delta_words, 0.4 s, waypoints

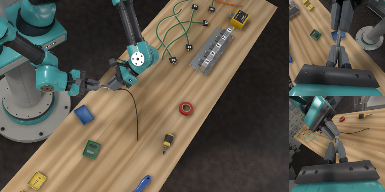R -17 1267 697, 94 31 10, 2 26 -96, 11. L 52 1277 709, -64 68 -36, -19 31 93, 11. Camera 1451, 12 88 46, 99 -14 0

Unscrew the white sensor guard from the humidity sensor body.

R right 0 tipaway 1 open 15 L right 0 tipaway 0 close 11
